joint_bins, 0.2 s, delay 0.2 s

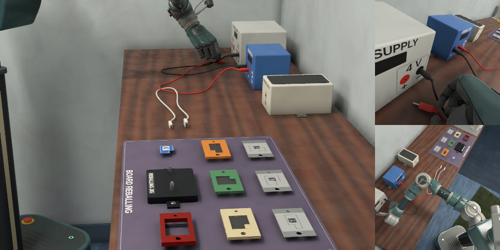R joints 95 62 -120 90 -122 94 -16, 517 -489 15, 27 -23 -94, -55 -83 5, 6, tips 18 32 106, 18 62 108, 6 44 74, -10 40 66, -21 39 59. Torso joints 677. Base. Camera -1244 -1471 536, 79 49 -35, 53 -85 0

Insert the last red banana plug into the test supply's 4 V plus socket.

126 129 127 127 127 125 128 16 128 128 128 128 128 128 128 128 128 128 128 128 128 128 128 128 128 128 128
